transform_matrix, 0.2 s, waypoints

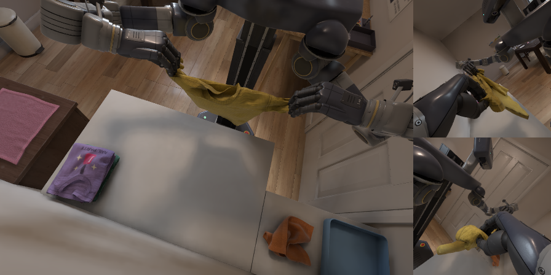R 358 -176 1216, -21 39 -90, -42 79 44, 0, tips 16 41 123, 21 57 125, 4 56 125, -12 52 122, -28 54 109. L 338 179 1215, -8 -50 -86, 11 86 -50, 0, tips 16 -42 122, 21 -56 125, 4 -57 124, -13 -53 122, -28 -54 109. Base. Camera 696 38 1615, -41 -9 -91, -37 92 7
right matrix: -0.883 -0.418 -0.212 0.358 -0.469 0.795 0.386 -0.176 0.007 0.440 -0.898 1.216; gripper: 0.000; thumb: 0.016 0.041 0.123; index: 0.021 0.057 0.125; middle: 0.004 0.056 0.125; ring: -0.012 0.052 0.122; little: -0.028 0.054 0.109
left matrix: -0.991 0.114 -0.076 0.338 0.137 0.857 -0.496 0.179 0.009 -0.502 -0.865 1.215; gripper: 0.000; thumb: 0.016 -0.042 0.122; index: 0.021 -0.056 0.125; middle: 0.004 -0.057 0.124; ring: -0.013 -0.053 0.122; little: -0.028 -0.054 0.109
base: 0.000 0.000 0.000

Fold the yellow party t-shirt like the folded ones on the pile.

right matrix: -0.883 -0.421 -0.207 0.351 -0.469 0.795 0.386 -0.176 0.002 0.438 -0.899 1.218; thumb: 0.016 0.048 0.121; index: 0.021 0.052 0.123; middle: 0.004 0.055 0.124
left matrix: -0.991 0.117 -0.072 0.331 0.137 0.858 -0.496 0.180 0.004 -0.501 -0.866 1.218; thumb: 0.017 -0.047 0.121; index: 0.021 -0.051 0.123; middle: 0.004 -0.056 0.124; little: -0.028 -0.055 0.109
base: 0.001 0.000 0.000
